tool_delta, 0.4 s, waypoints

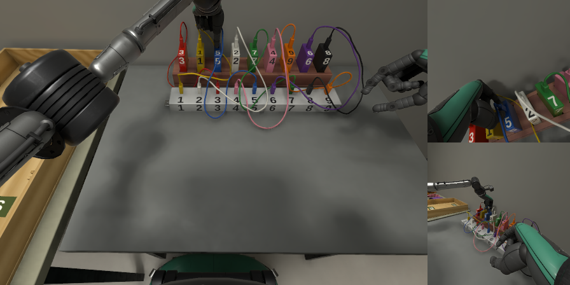R 304 273 284, -58 81 3, -33 -27 91, 13, tips 15 27 125, 15 67 126, 7 43 74, -10 40 66, -21 39 60. L 9 333 581, 10 99 3, 8 2 -100, 1, tips 14 -36 124, 17 -58 125, 6 -45 63, -10 -43 56, -22 -41 51. Base. Head 0 48. Camera 462, 0 83 56, 100 0 0

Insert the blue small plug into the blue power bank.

R499502501500500500501t500500500i500500500m500500500r500500499l500500500 L500500500499500498501t501505500i499495499m500502507r500502505l501502507 B500499500 E499499
